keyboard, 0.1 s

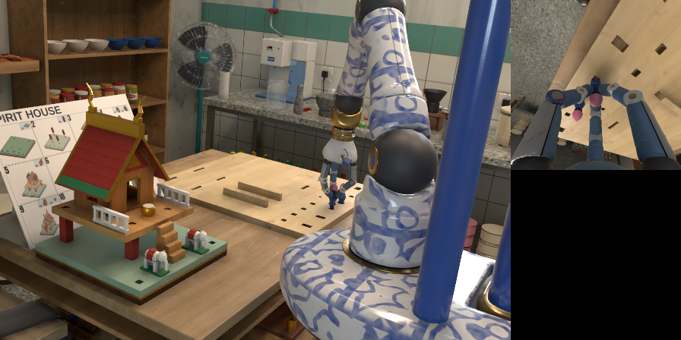R 248 487 1391, -1 100 6, -88 -4 47, 9, tips 0 -13 146, 11 6 147, -11 6 147. Base. Camera 555, 2 30 95, 100 -8 0

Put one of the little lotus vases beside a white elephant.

> a7 r5 s7 x9 index -1 -1 0
